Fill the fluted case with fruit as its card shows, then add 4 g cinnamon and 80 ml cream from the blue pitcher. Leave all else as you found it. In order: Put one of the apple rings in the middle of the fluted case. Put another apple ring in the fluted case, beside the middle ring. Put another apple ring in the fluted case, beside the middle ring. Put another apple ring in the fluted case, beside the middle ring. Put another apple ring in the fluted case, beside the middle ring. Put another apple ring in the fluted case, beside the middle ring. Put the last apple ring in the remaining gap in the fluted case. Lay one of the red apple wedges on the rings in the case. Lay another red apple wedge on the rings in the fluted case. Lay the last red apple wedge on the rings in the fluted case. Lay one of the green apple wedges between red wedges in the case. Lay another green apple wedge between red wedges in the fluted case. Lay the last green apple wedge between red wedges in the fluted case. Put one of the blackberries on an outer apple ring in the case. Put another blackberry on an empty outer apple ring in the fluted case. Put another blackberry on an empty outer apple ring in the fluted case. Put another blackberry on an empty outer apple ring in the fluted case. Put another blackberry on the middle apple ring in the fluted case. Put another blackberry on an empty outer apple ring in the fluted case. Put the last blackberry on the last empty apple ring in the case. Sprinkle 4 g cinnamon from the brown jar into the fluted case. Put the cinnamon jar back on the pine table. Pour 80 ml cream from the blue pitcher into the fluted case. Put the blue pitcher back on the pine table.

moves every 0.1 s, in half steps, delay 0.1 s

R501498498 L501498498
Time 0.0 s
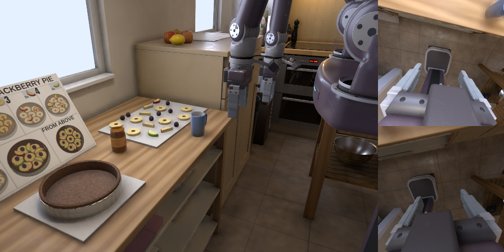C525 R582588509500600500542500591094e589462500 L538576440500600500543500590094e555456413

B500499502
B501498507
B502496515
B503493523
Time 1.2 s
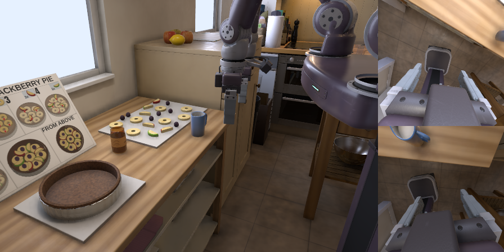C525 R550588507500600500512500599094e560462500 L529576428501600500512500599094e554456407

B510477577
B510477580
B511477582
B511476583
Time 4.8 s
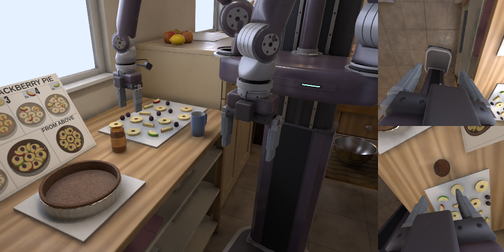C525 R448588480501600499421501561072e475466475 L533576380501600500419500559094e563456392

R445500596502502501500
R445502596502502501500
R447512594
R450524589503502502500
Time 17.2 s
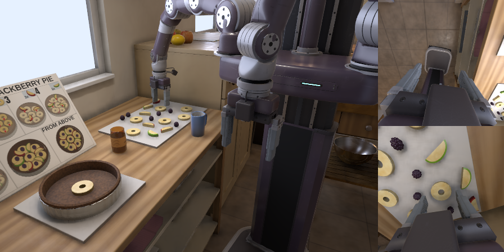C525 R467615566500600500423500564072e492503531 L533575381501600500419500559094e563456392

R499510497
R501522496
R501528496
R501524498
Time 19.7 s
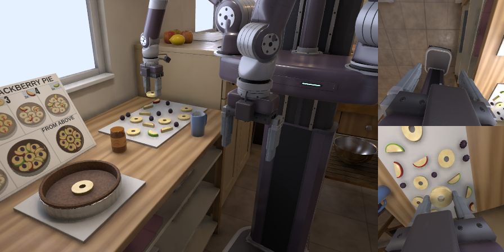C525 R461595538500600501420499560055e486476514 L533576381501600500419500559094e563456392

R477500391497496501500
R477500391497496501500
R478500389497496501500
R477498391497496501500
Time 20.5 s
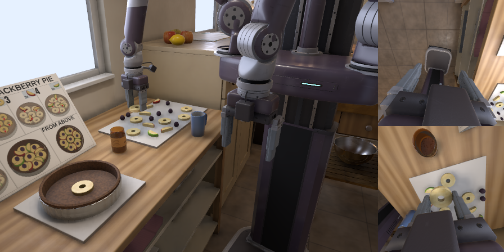C525 R450595490500600501416500555055e473472481 L533576380501600500419500559094e563456392

R480498390497494501500
R479498392
R479498392497496501500
R480500390497496501500
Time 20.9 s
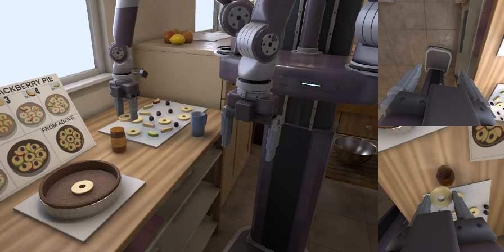C525 R446595470500600501415500552055e471472469 L533576380501600500419500559094e563456392

R479500392497496501500
R479500392499496502500
R480508393499496502500
R479516395497496501500
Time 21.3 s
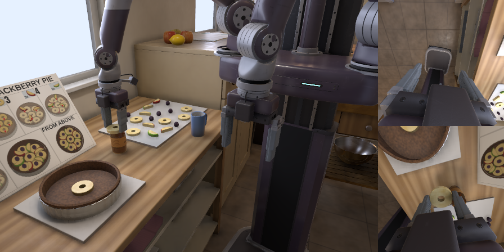C525 R440595445500600501413500549055e471476450 L533576380501600500419500559094e563456392

R480528400497496501500
R483538407497496501500
R486542423499496502500
R490538440499496502500
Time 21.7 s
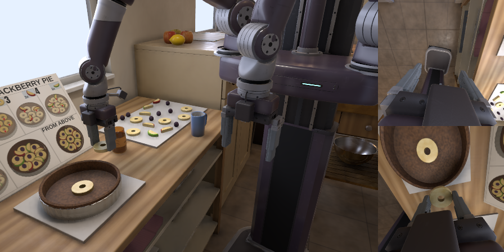C525 R436602425501600501412500547055e469487438 L533576380501600500419500559094e563456392

R495530461499496502500
R497520476
R499510487499498502500
hold
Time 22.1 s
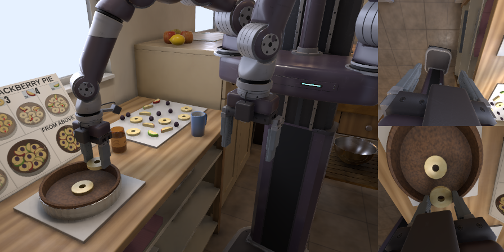C525 R434609417500600501411500545055e469493434 L533576380501600500419500559094e564456392

hold
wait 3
R503498502
hold
hold
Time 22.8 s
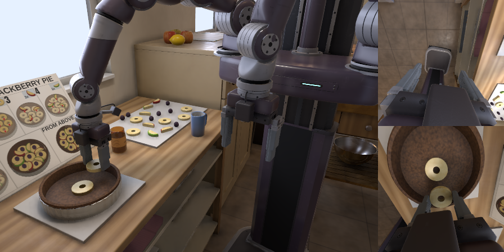C525 R435609417500600500410500544055e469493434 L533576380501600500419500559094e563456392

hold
R503518502
R504536505
R504536505
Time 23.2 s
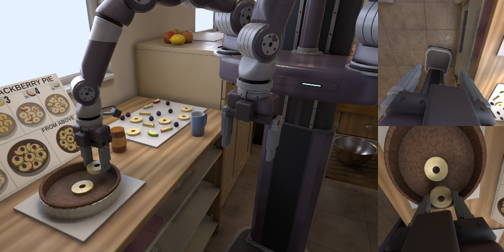C525 R435613418500600501410500544055e468497434 L533576380501600500419500559094e563456392

R503526502
R503516499
R503508499499500502514
R502502501499500502509
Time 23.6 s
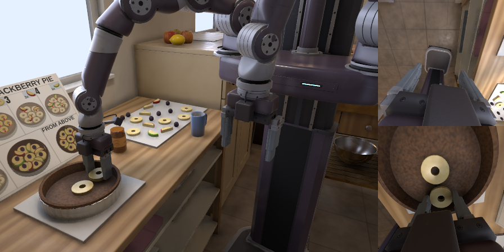C525 R435618418500600500410500544064e468500434 L533576380501600500419500559094e563456392

hold
hold
R503494499
R503478502
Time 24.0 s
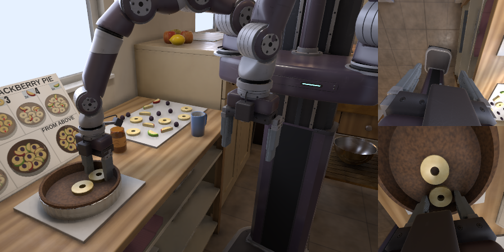C525 R435618418500600500410500544064e468500434 L533576380501600500419500559094e563456392

R503456507
R504434522
R507424541501498498500
R508434568
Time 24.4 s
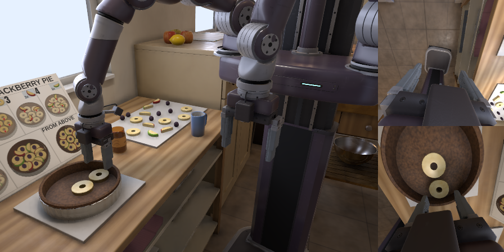C525 R435606422499600500410499544064e469489437 L533576380501600500419500559094e563456392

R508450589501496498508
R509472602
R510488608500496500500
R511498609
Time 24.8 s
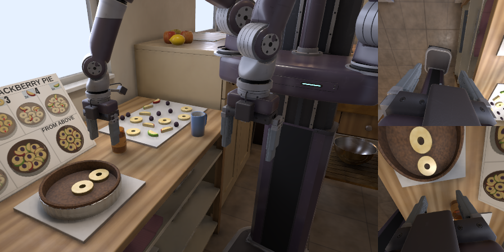C525 R436599440500600500409500542072e469481447 L533576380501600500419500559094e563456392

R510500610501498498500
R509498612501498498500
R512498612503496499500
R512498612503496499500
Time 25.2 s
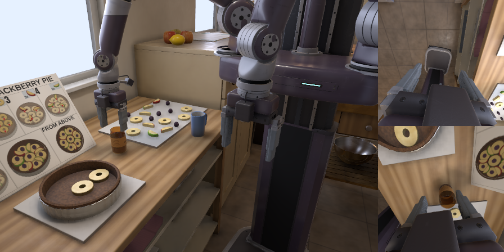C525 R438599463500600499408500540072e468478463 L533576380501600500419500559094e563456392

R510498610
R510498610502498501500
R510500610502496501500
R512502612
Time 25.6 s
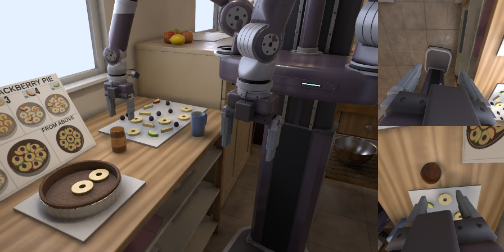C525 R439599488500600499407500538072e470478482 L533576380501600500419500559094e563456392

R512504612503496499500
R510512610
R509524605503496499500
R508538599
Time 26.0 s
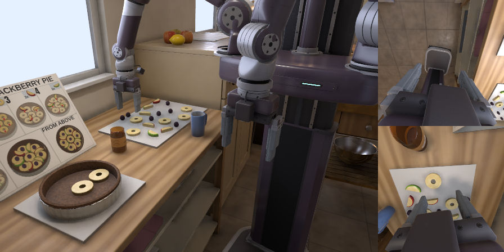C525 R441602511500600499406500535072e472483497 L533576380500600500419500559094e563456392

R509546590500498500500
R508548575502498501500
R508544556502496501500e499548538 Le501500503
R504532537
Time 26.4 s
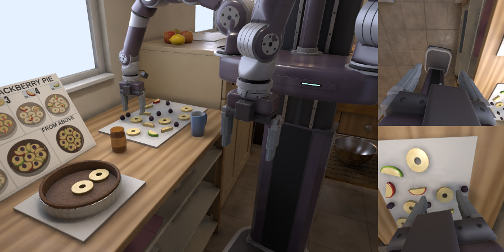C525 R442612527500600499406501533072e473494508 L533576381501600500419500559094e564457392

R503522524502498501500
R501512513
R502504504
hold
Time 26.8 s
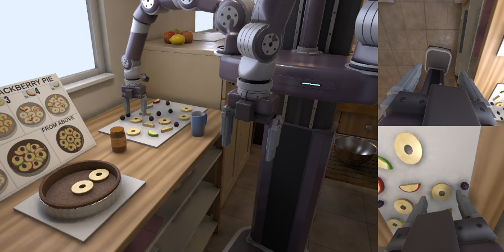C525 R442615530500600499405500532072e473498510 L533576380501600500419500559094e564457392

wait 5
R501498498
hold
hold
hold
R503510502
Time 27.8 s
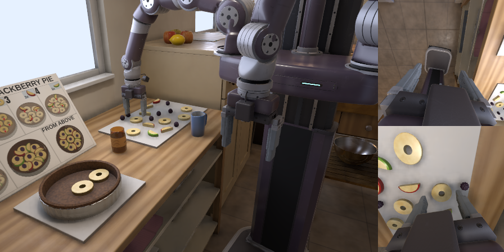C525 R442615530500600500405500532072e473498510 L533576380501600500419500559094e564457392

R503524502
R503528502
R503524499
R503516499
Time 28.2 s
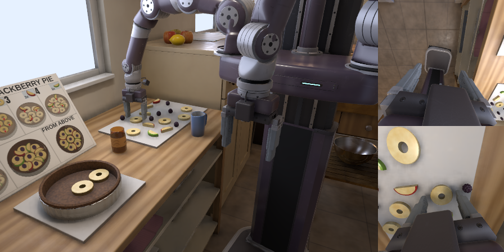C525 R442621531500600500405500532072e473503511 L533576381501600500419500559094e564457392

R501508498
hold
R503500499
R503498499500500500480
hold
